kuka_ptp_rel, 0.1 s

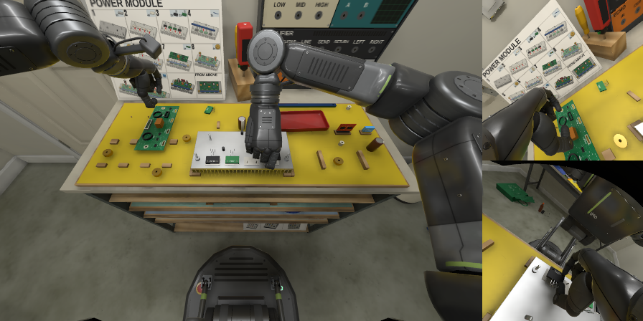R joints 105 21 -86 90 128 -106 -105, 412 -63 62, 0 0 -100, -100 1 0, 8, tips 18 30 107, 18 62 108, 6 45 62, -10 42 56, -22 41 51. L joints 139 51 -120 107 80 -61 59, 574 239 116, 0 0 -100, -100 0 0, 17, tips 17 -24 106, 17 -70 108, 6 -43 74, -10 -40 66, -22 -39 60. Torso joints 150. Base. Head 0 45. Camera 181 2 410, 54 0 -84, 0 -100 0

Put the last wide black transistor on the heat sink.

R: PTP_REL {A1 0.00, A2 0.06, A3 0.05, A4 0.13, A5 0.02, A6 0.00, A7 0.08}
R: GRIP(0.0)
R: SET_thumb({thumb_x -1.3, thumb_y -0.7, thumb_z 0.6})
R: SET_index({index_x -0.1, index_y -0.4, index_z -1.1})
L: GRIP(17.7)
